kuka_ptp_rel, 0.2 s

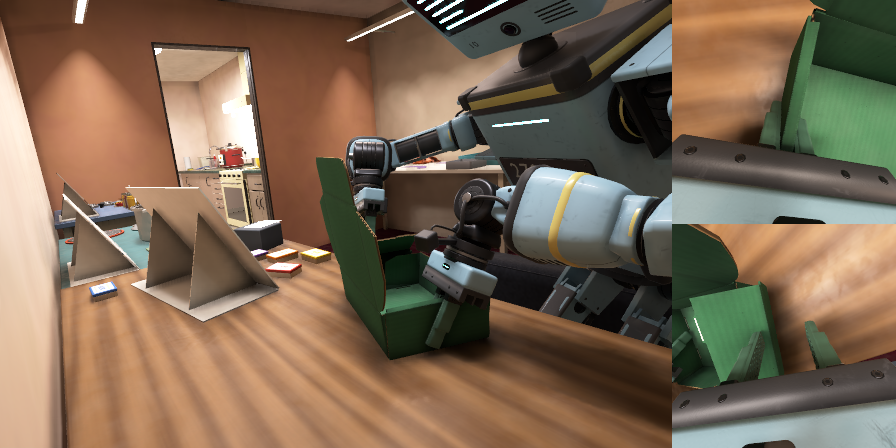R joints 102 40 -78 116 70 -75 73, 490 -90 89, 23 32 -92, 7 -95 -31, 50. L joints 86 52 -77 128 38 -84 76, 476 214 22, 48 2 -88, 3 -100 0, 9. Torso joints 377. Base. Camera 695 712 321, -18 -96 -21, -97 20 -11

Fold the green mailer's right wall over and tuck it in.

R: PTP_REL {A1 4.00, A2 -6.54, A3 -3.69, A4 0.82, A5 -6.49, A6 -6.04, A7 8.25}
R: GRIP(50.3)
L: PTP_REL {A1 0.23, A2 0.02, A3 0.15, A4 0.20, A5 0.19, A6 -0.24, A7 0.00}
L: GRIP(0.0)
SET_torso({t1 -1.6})
